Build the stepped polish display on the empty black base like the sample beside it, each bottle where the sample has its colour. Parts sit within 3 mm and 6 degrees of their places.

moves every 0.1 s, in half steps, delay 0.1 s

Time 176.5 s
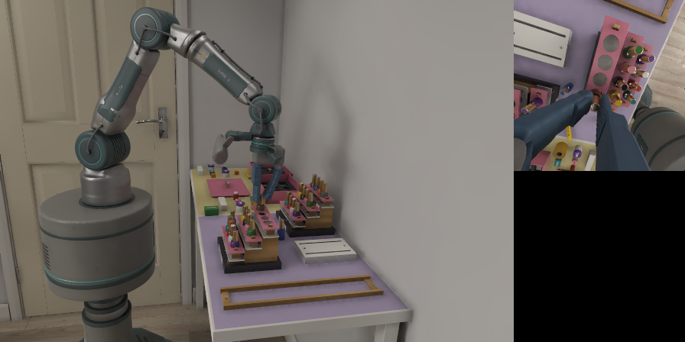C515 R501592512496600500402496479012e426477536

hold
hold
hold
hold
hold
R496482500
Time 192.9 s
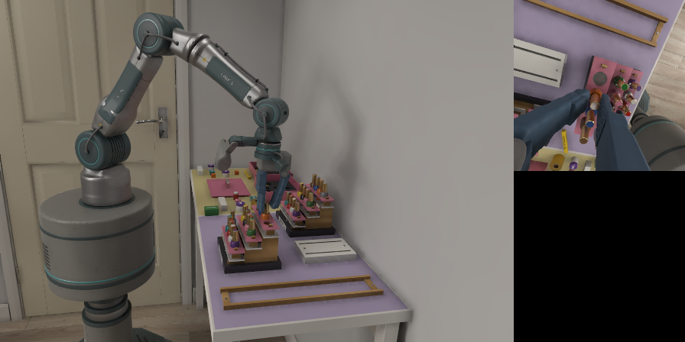C515 R504592497496600499402496478017e430481530

R494474502
R491474513
R482472525500500500513
R466480551
R454490574
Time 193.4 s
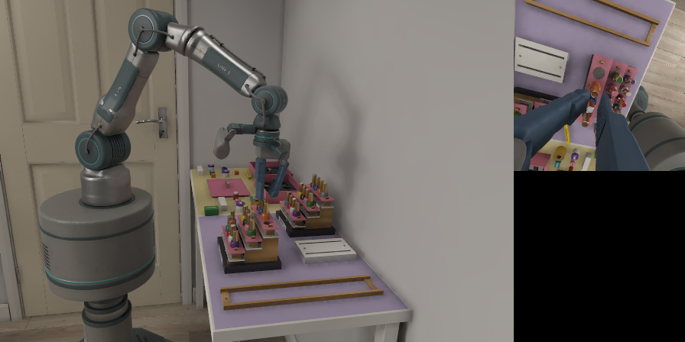C515 R503584499496600499402496478017e426478532

R445498588
R443502593
R441510593
R443520591
R446536584
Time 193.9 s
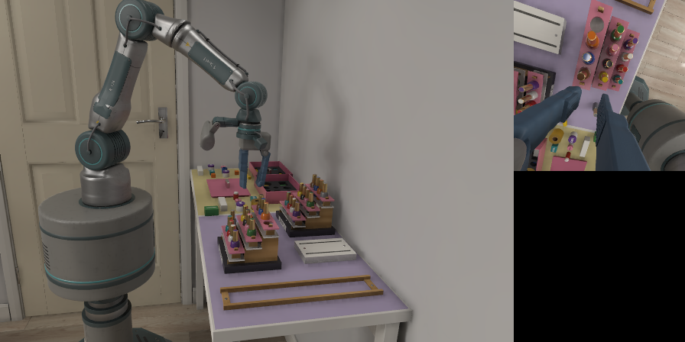C515 R490585521496600499402496478030e413471542

R452550578
R461564563
R469570544
R482566525
R489554513
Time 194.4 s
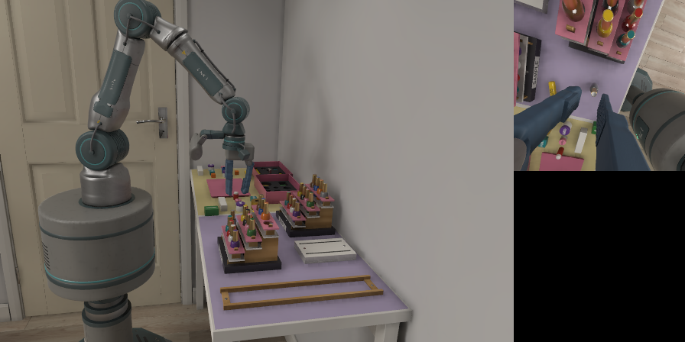C515 R479599538496600499402496479030e412470547

R494536506
R496520502
R498508502
R498502500
hold
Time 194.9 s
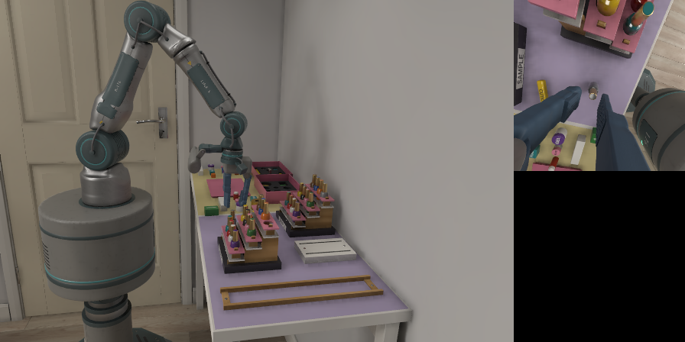C515 R478608540495600499402495479030e418472547

hold
hold
R498512500
R498526502
R500534502
R502530502
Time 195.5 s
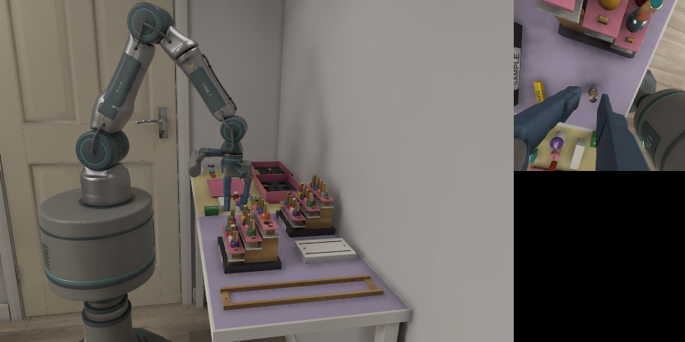C515 R478612540495600499402495478030e420473547

R502522502
R502512502500500498500
hold
R498500500
hold
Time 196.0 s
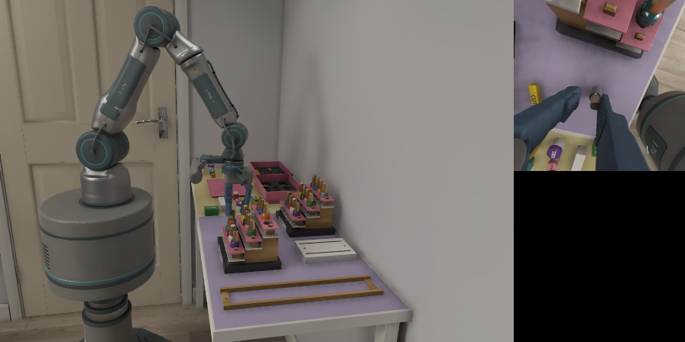C515 R479616540496600499402496478030e425476547

R498498500500500500470
hold
hold
hold
hold
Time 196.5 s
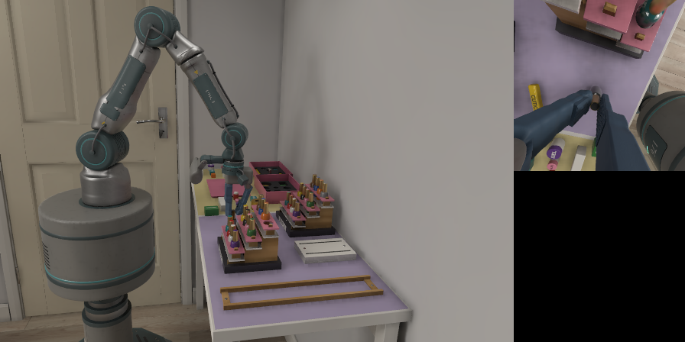C515 R479616540496600499402496478013e425476547

hold
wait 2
R496472500
R498444498
R500410494
R503394490
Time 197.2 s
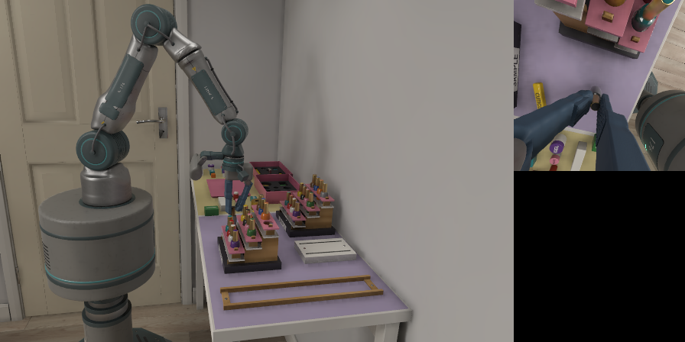C515 R479611540496600499402496478013e421474547

R509386481
R512388471
R521394456
R530404442
R538426423
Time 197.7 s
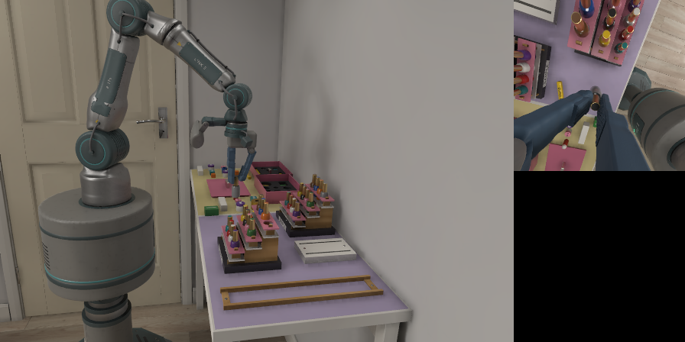C515 R482584534496600500402496478013e406468547

R545446410
R551470402498500500500
R552486398
R552496396
R552500398
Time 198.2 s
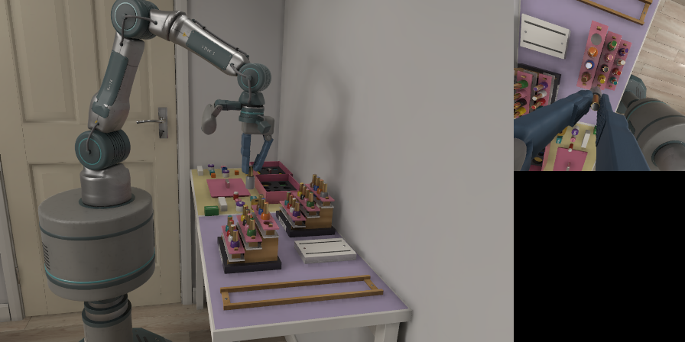C515 R494572512496600500403496478013e414471539

R547514406
R540530421
R524544448
R510552477
R500542496
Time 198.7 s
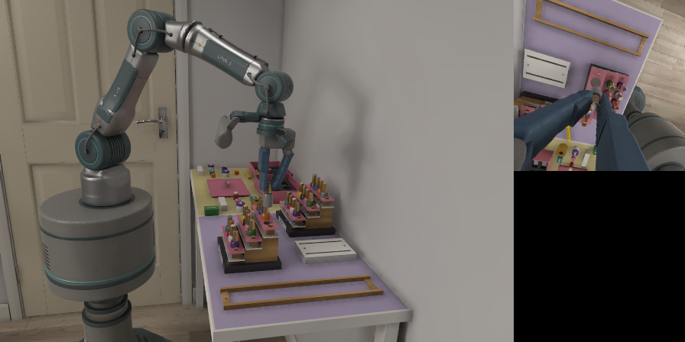C515 R506578490495600500403496478013e427480528

R498528500
R498510500
hold
hold
R498502500
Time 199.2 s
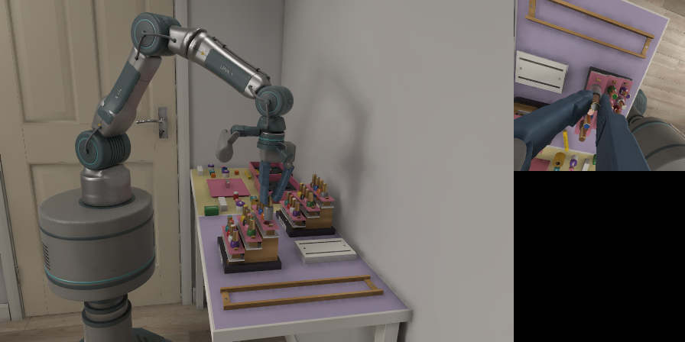C515 R506585489496600499402496478013e429482527

R498508500
R498512500
R498514500
R498526500
R498536500
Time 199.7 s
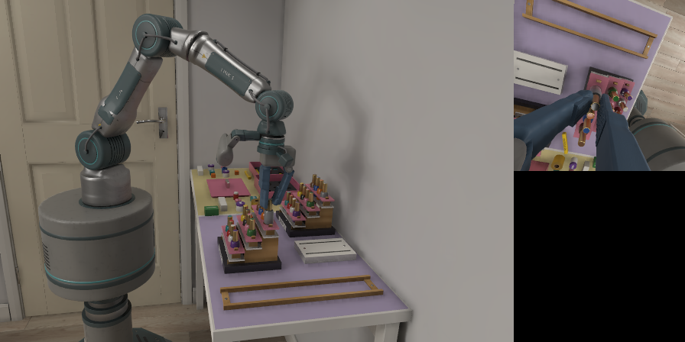C515 R506588489496600499402496478013e430482526

R498526500
hold
R496496502
hold
R498498500500500500510
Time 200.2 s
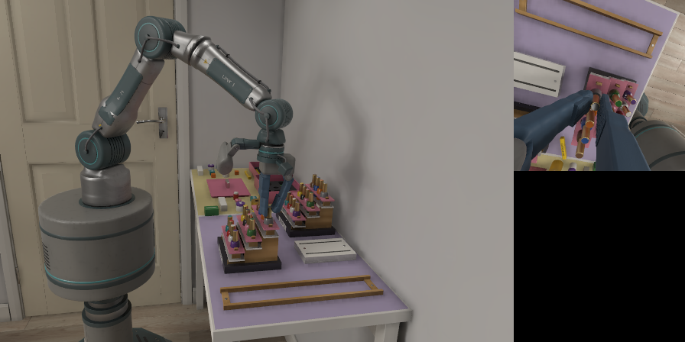C515 R506593489496600499402496478013e432484526

R498498500500500500504
hold
hold
R496496500
hold
hold
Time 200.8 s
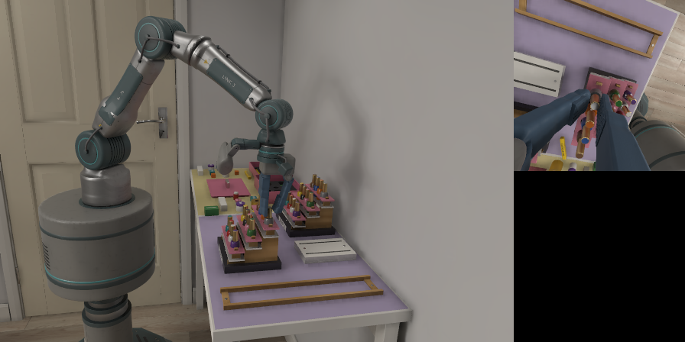C515 R506593489496600499402496478017e432484526

hold
R496478500
R496454500
R496424500
R494412500
R478412496502500498500
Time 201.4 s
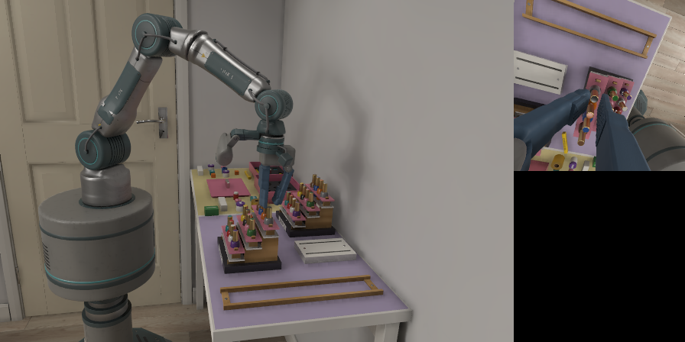C515 R506585489496600499402496478017e429482527

R455426491502500498540
R427450484500500498540
R408472479500500498540
R398486478
R398490478500500498500
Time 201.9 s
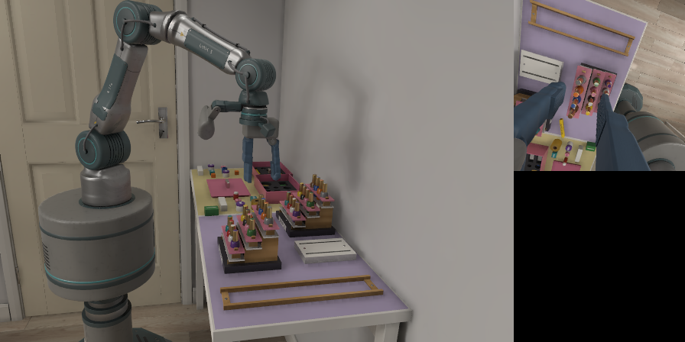C515 R493569486498600500402498478060e415474530

R404492479500500498500
R412492483
R429494485500500500500
R443496488
R461496491
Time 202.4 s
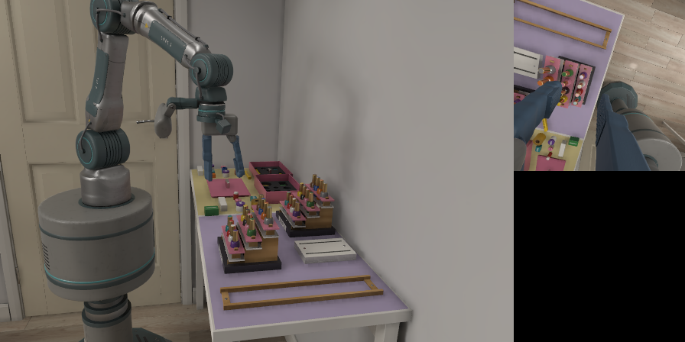C515 R470568481500600500402500478060e400468534

R475496494
R488496499
R494498500500500500500
hold
hold
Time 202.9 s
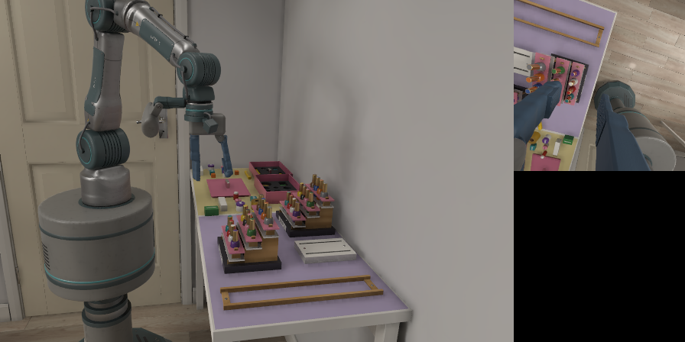C515 R465567480500600500402500478060e396467536

hold
hold
hold
hold
hold
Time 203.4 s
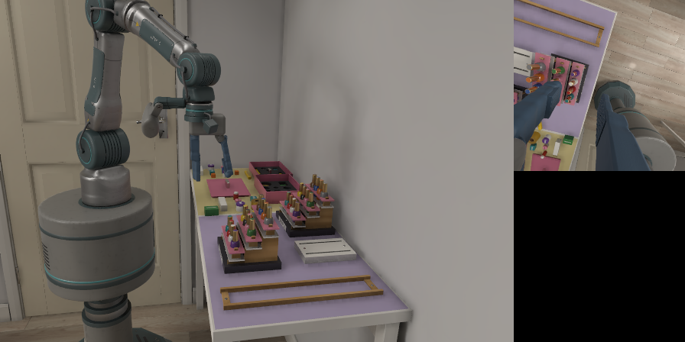C515 R465567480500600500402500478060e396467536

hold
hold
hold
hold
hold
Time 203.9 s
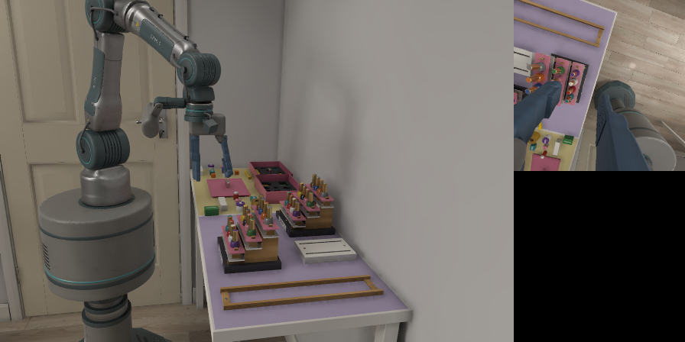C515 R465567480500600500402500478060e397467536

done
